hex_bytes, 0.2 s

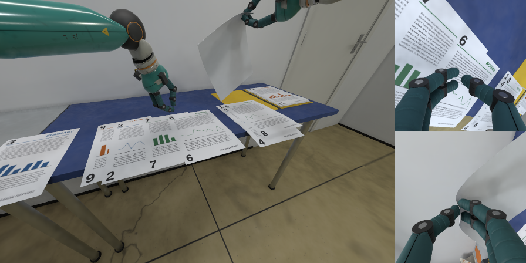R 165 -67 561, -63 17 76, 12 99 -12, 0, tips 0 -7 147, 12 5 148, -12 6 148. L -97 196 449, 24 90 36, 48 -43 77, 3, tips 0 11 145, 12 -10 147, -12 -10 147. Base. Head 0 35. Camera 1040, 0 57 82, 100 0 0

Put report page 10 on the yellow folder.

800800800800800800FED800800800800800800800800800800800800800800800F8B8008008008008008008008008008E96A4829800800
